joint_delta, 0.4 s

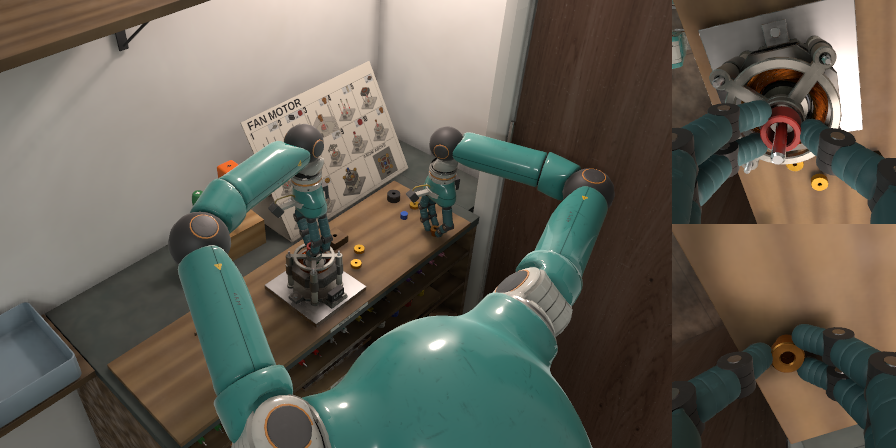R joints 74 91 -40 100 93 -91 37, 500 -412 37, 3 0 -100, 99 -13 3, 13, tips 0 -15 145, 12 13 147, -12 16 146. L joints 138 27 -87 68 -64 90 66, 509 -82 144, -5 0 -100, 100 -6 -5, 17, tips 0 18 145, 12 -16 147, -12 -17 146. Torso joints 369. Base. Camera -371 440 1046, 64 -42 -64, -56 -83 -1

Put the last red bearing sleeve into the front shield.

R500500500500500500500487t500507498i500497499m500493498 L497500499503498497501507t500504500i500496500m500496500 B500500500
